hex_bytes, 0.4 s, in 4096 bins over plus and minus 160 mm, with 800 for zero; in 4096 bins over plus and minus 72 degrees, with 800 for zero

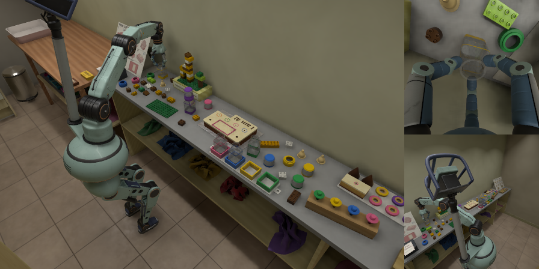R -322 892 1727, 0 100 0, -64 0 77, 36, tips 0 -25 146, 25 14 146, -22 13 146. Base. Camera 1001, -3 67 74, 100 5 0

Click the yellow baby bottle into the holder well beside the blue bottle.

80F7FA6A2800800800DB380083C7E27B87D57D98497D47D9800800800
